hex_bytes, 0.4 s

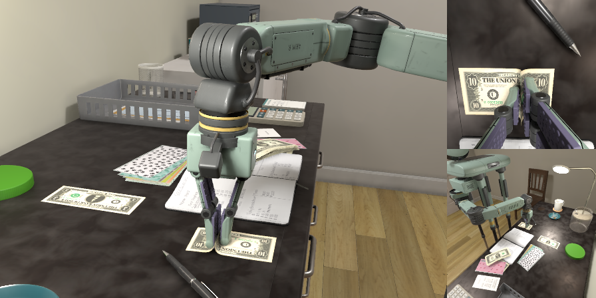R 5 319 571, 0 100 0, -98 0 20, 4. Camera 336, 1 33 95, 100 -3 0

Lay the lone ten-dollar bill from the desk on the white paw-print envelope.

7DC82067B8057F58B4FFF
